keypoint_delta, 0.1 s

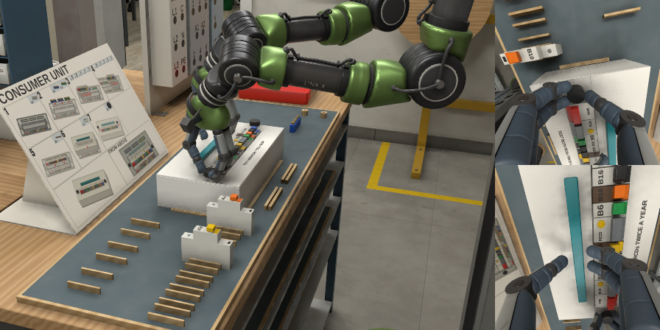R -67 513 1287, 1 100 1, 95 -1 -31, 25, tips 0 -22 145, 12 20 147, -12 21 146. L -69 522 1130, 0 100 0, -84 0 55, 17, tips 0 18 145, 12 -17 146, -12 -17 146. Base. Camera 1509, 1 41 91, 100 -1 0

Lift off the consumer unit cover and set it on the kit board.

R499514500495500500504500497t500500500i500500500m500500500 L500500500513500491487500508t500496499i500503499m500504499 B500500500
